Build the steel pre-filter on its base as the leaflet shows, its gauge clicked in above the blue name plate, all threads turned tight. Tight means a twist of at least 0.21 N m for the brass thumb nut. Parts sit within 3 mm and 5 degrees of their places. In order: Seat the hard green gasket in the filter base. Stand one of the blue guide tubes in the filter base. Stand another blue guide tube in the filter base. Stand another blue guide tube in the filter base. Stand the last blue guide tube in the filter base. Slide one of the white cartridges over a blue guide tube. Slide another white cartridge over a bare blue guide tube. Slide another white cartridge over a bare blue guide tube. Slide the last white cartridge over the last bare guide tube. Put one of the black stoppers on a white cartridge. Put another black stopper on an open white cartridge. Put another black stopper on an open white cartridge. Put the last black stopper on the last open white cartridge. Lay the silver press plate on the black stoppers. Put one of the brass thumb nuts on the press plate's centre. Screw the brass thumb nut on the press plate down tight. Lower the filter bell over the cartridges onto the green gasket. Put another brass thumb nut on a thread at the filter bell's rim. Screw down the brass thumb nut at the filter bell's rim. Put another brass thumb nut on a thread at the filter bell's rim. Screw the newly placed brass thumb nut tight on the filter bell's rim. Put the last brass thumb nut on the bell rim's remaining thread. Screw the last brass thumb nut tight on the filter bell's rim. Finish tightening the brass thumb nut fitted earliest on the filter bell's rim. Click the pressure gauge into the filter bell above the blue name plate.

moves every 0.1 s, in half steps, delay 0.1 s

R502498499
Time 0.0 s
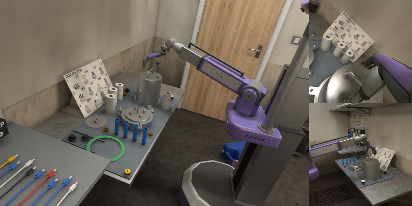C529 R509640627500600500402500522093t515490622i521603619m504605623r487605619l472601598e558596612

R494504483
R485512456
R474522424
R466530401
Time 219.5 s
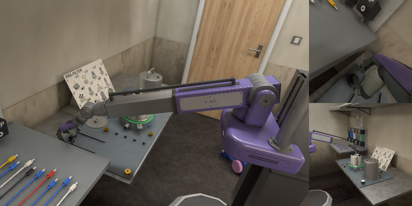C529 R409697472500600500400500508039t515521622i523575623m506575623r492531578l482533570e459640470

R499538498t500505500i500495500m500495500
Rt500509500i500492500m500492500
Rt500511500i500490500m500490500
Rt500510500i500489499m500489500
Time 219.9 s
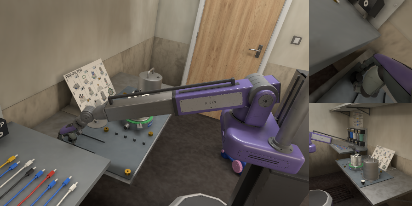C529 R410702472500600500400500508027t515527622i523569623m506569623r492531578l482533570e460644470

Rt500502499i500498499m500499499l501500500
Rt501508497i500498499m500497498r500499497l501499497
Rt502514494i499497499m499495497r500499496l502499496
Ri499495499r500499496
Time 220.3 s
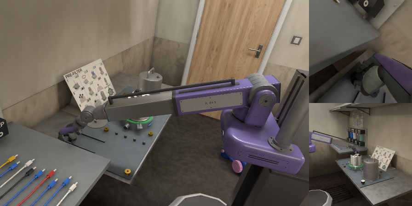C529 R410702472500600500400500508020t515530622i524565622m506566622r492531577l482532569e460644470

Rt501513496i499493499m500492498r500499496l502499496
Rt501511496m500492497r500499496l501499496
Rr500499496l501499496
Rr500499496l501499496
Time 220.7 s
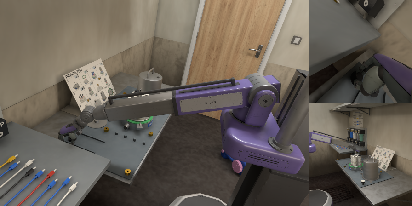C529 R410702472500600500400500508019t516531621i524565623m506566623r492529572l483531563e460644470

Rt501512496r500499496l501500496
R502490504m500493498r500499496
R509468509r500499496
R525446526500502500500r500500496l500501498
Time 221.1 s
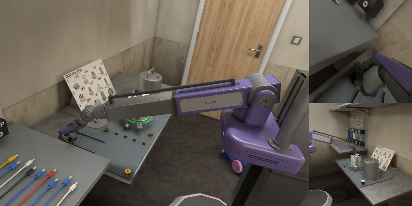C529 R410700473500600500400500508019t515531621i524564623m506565623r492528568l484530559e460644470

R548436549
R567432571500504500500
R579438579500504500500t500512496m500493497r500500497
R581444584500504500500
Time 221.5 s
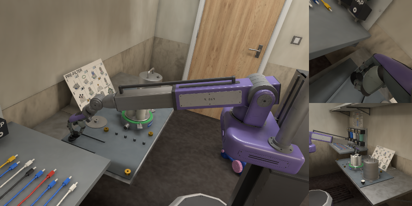C529 R421687484499600500401500510019t515531621i524564623m506565623r492528565l483531557e469632477

R582446586500504500500
R583448588500504500500
R585448587500504500500
R585448587499504498500
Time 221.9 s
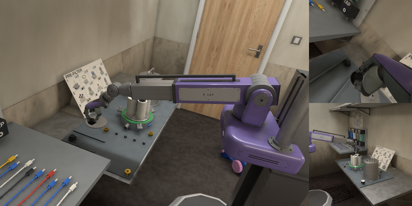C529 R437675501498600499401498513019t515531621i524564623m506565623r492528564l483531557e486622491

R585448587501504497500
R583446588502506499500
R583448588
R583450588500504500500
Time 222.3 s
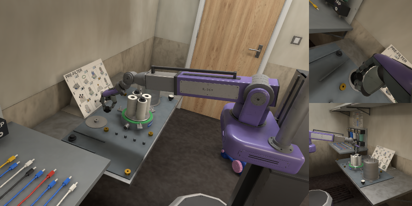C529 R455664519498600499401498516019t515531621i524564623m506565623r492528564l483531557e502612504

R584452590499504498500
R584456590499506498500
R585460592
R579470585500504500500
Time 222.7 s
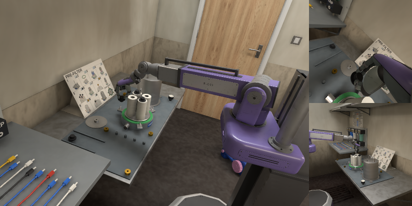C529 R472654536498600499402498519019t515531621i524564623m506566623r492528564l483531557e518603518

R569484572500504500500
R550502552
R526520530
R507526510t502512496r499501498
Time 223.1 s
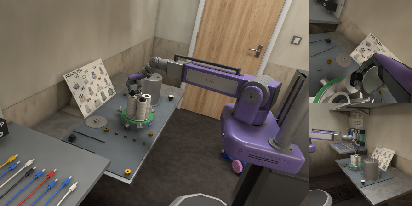C529 R485651550497600498402497521019t515531621i524564623m506566623r492528564l483531557e531599529

R498518501
hold
hold
hold
hold
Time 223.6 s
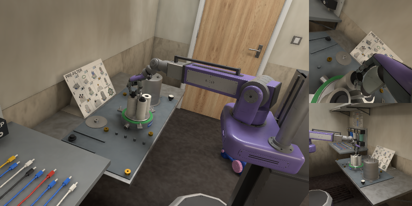C529 R486654551498600499402498521019t515531621i524564623m506565622r492529564l483531556e531601530

hold
R497502497
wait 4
R497504497503500503500
R496506495
R496510495
R497512497
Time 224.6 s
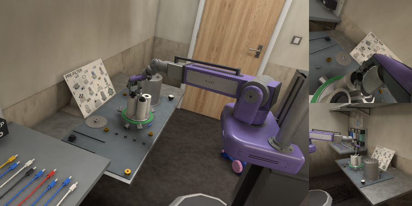C529 R485654550496600500402496521019t515531621i524564623m506565622r492529564l483531556e532602529

R497514499
R497514499
R497514499
R497514499
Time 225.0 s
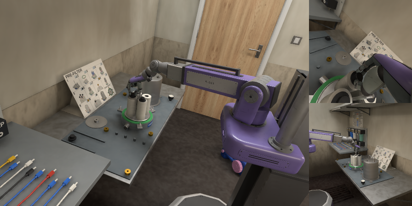C529 R485656550496600500402496521019t515531621i524564623m506565622r492529564l483531556e532604529

R499514498
R499512498
hold
hold
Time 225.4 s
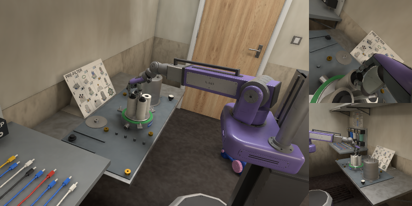C529 R485658550496600500402496521019t515531621i524564623m506565622r492529564l483531556e532605529

R497502499
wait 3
Rt501507498i499496499m500495498r500500499
Rt500501500i500499500m500499500r500500499l500500501
Rt500499500i500501500m500501500r499500500l499500500
Rr499500500l501500500
Rt500499500i500501500m500501500r500500499l501500500
Ri500501500m500501500r501500500l501500500
Rt500496500i500505500m500504500
Rt500495500i500506500m500506500r500501506l500499505
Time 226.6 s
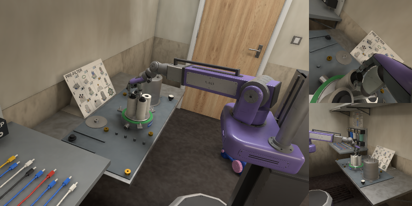C529 R485658550496600500402496521023t515529621i524566623m506567623r492529564l483531556e532605530

Rt500495500m500504500r499500506l500500509
Rl500499508
Rr499502507l500501508
Rr500502506
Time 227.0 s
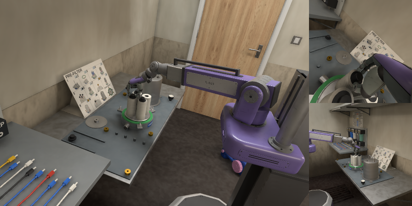C529 R485658550496600500402496521033t515524621i524572623m506572623r492529571l483530563e532605530

Rl500502505
Rr500501502l500502504
Rl500501502
Rt500498501i500502500m500501500l500501502
R496490495t500497501m500502500l500500501
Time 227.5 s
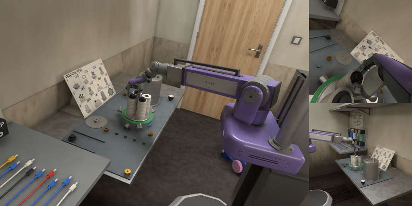C529 R485658550496600500402496521034t515523621i524572623m506572623r492531578l482532570e532605530

R492474492
R473474475t500499500
R451488454500502500500
R426510432
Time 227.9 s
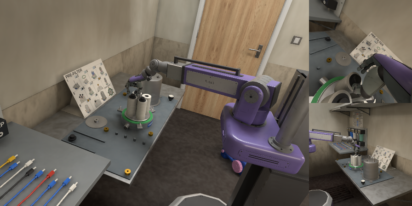C529 R484654548496600500402496521038t515521622i524574623m506574623r492532578l482532570e530602528

R411528419
R402542412501500497500
R398548414
R398554418
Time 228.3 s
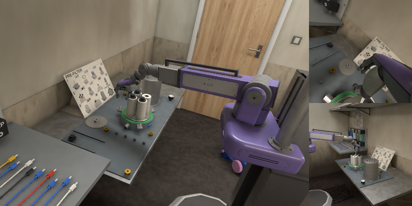C529 R468658534497600500402497522038t515521622i524574623m506574623r492532578l482532570e516605516

R398558423
R399560425499500498500
R396562424
R395562426
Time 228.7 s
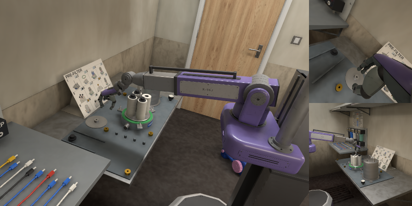C529 R448668519498600501402498522039t515521622i524574623m506574623r492532578l482532570e497614504

R396562428500498500500
R398560427
R399562425
R404568427500500500500
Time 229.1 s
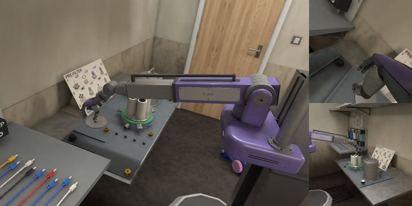C529 R428680504500600500402500521039t515521622i524574623m506574623r492532578l482532570e477624493

R413570433
R439566453
R466556473
R487538490
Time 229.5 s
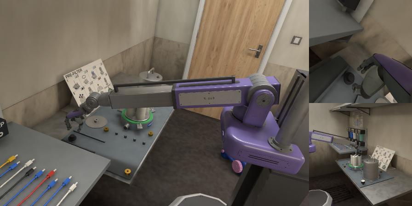C529 R411692491500600500402500521039t515521622i524574623m506574623r492532578l482532570e461636483

hold
hold
hold
hold
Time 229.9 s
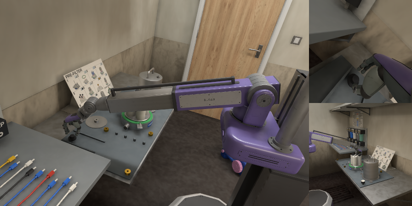C529 R410697490500600500402499521039t515521622i524574623m506574623r492532578l482532570e460640482

hold
R497504499499500498500
hold
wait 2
R500524500
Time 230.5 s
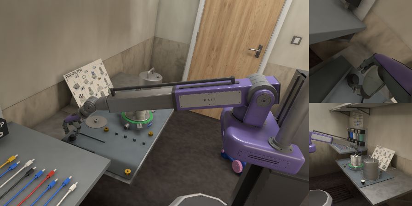C529 R410697490500600500402500521039t515521622i524574623m506574623r492532578l482532570e460640482

R500542500t500502500i500498500m500499500
R500538500t500506500i500495500m500495500
Rt500509500i500492500m500492500
R499506498t500511500i500490500m500490500
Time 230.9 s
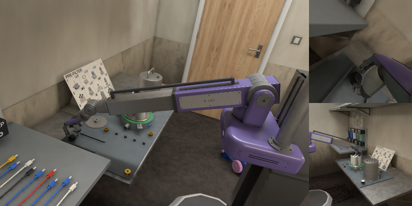C529 R410702491500600500402500521035t515523622i524572623m506573623r492532578l482532570e460644482

Ri500493500m500492500
Rt501504498i499497499m500498499
Rt501510496i499496499m500497498r500499496l501500497
Rt502515494i499494498m499494497l502499496
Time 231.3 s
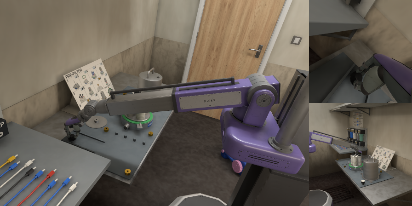C529 R410702491500600500402500521021t515529623i524565623m506565623r492532578l482532570e460644482

Rt501514495r500499496
Ri499492498m500492498r500499496l502499496
Rt501513496m500492497r500499496l501499496
Rr500499496l501499496
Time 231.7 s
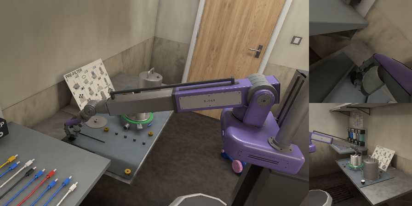C529 R410702491500600500402500521019t515532621i524565623m506566623r492530574l483531565e460644482

Rr500499496l501499496
Rr500499496
R503486501
R509456505r500499496l500501498
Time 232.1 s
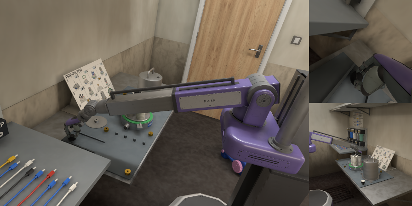C529 R410702491500600500402500521019t515531621i524564623m506565622r492529569l484530560e460644482

R527428516500502500500
R552414534r500500496
R578416546500502500500
R593424552500504500500
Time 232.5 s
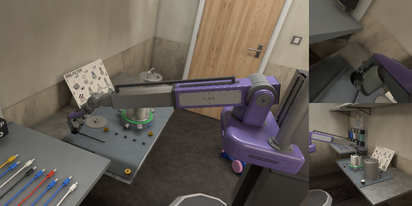C529 R416689494500600500402500522019t515531621i524564623m506565622r492528566l483530558e466633485

R601432556
R604438557502504499500r500500497l500500499
R606442556
R609444554502504499500
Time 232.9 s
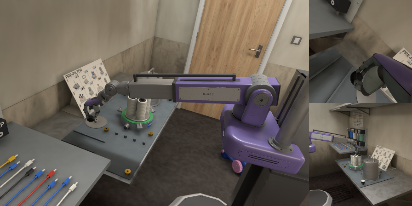C529 R435674505499600500403499524018t515531621i524564623m506565622r492528565l483531557e485620493

R608446557
R608448557
R607448559499502498500
R610448560499504498500
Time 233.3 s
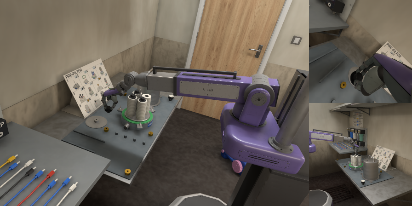C529 R457663516499600501403498526018t515531621i524564623m506565622r492528564l483531556e506609501

R608448561502504499500
R605446563502504499500
R602446566
R599446570501504497500
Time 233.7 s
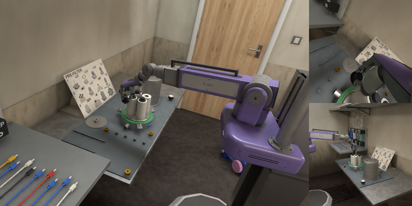C529 R479652529498600501404498528018t515531621i524564623m506565622r492528564l483531556e527599509

R595448576502504499500
R590452585502506499500
R577464588
R554488583501504497500
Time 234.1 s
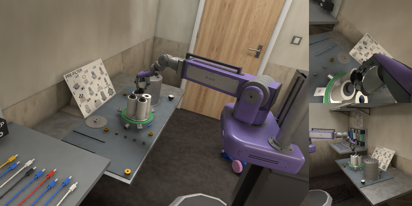C529 R499641544498600501405497531018t515531621i524564623m506565622r492528564l483531556e544590519

R533524569501504497500
R514562551
R503578531502502499500
R498574514
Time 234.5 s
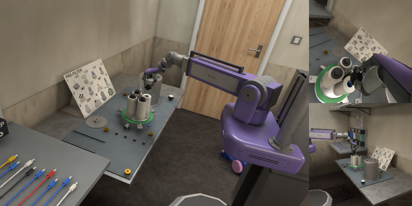C529 R507644558498600501406498533018t515531621i524564623m506565622r492528564l483531556e550592530

R497550503
R497526499
Rt500513496
hold
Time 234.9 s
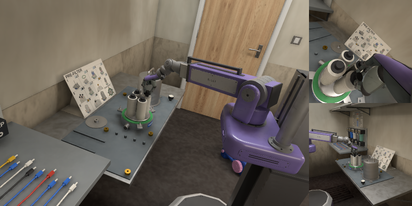C529 R507654560498600502406498533018t515531621i524564623m506565622r492528564l483531556e550601532

hold
hold
hold
R495500498
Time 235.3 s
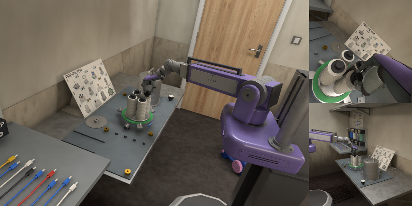C529 R507654560498600502406498534019t514531622i524564623m506565622r492528564l483531556e550601532

hold
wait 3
R497504497
R497506497498500501500
R497510497
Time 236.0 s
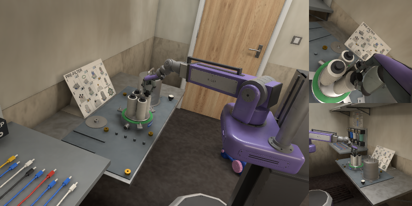C529 R507654560498600502406498534019t514531622i524564623m506565622r492528564l483531556e549601532

R497512499
R497514499
R497514499
R497514497
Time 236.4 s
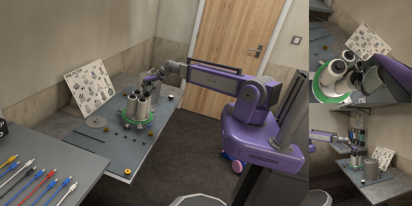C529 R507655560498600501406497534019t514531622i524564623m506565622r492528564l483531556e549602533

R497514497
R497512497
R497510499
hold
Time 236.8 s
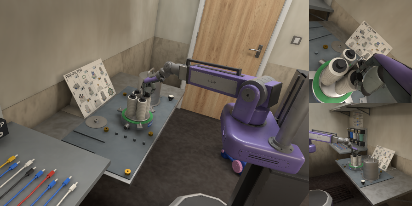C529 R507658560498600501406497534019t514531622i524564623m506565622r492528564l483531556e549604533

hold
R497502499
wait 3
Rt501508498i499495499m500496499
Rt500501500i500499500m500499500r500500499
Rt500499500i500501500m500501500r500500501
Rr499500500
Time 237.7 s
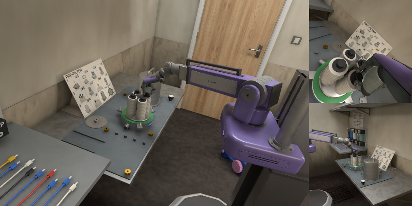C529 R507658560498600501406497534021t514529622i524565623m506566623r492528564l483531556e549604533

Rt500499500i500501500m500501500r500500499
Ri500501500m500501500r500500499
Rt500496500i500504500m500504500
Rt500494500i500506500m500506500r500500503l500501504
Rt501495500r499501509l500500505
Rt501497500l500501510
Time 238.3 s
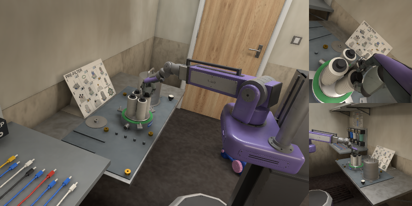C529 R507658560498600501406497534029t514526622i524569623m506570623r492528565l483531557e549604533

Rl500500508
Rr500502505l500501508
Rr500502504l500501506
Ri499501500r500501503l500501502
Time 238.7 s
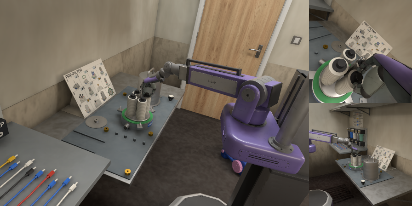C529 R507658560498600501406497534034t515523622i524572623m506573623r492530574l482531566e549604533

Rl500501502
hold
hold
R497470497t500497500i500503500m500503500
R494438496499504498500t500495500i500504500m500504500
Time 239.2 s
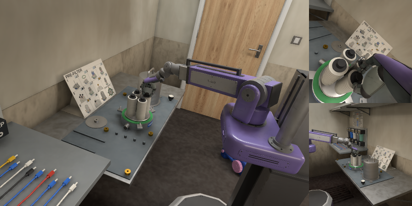C529 R507657560498600501406498534035t515523622i523573623m506573623r492531578l482532570e549604533

R483420492499510498500
R469428485499516498500m500502500
R445458470500518500500
R421496454500518500500
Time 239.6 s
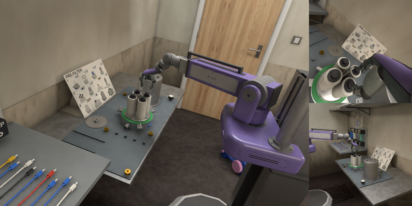C529 R503643558499600501409498541043t515518622i523577623m506577623r492531578l482532570e547593530

R400534444
R389556438
R387568439499498498500
R388574445499494498500
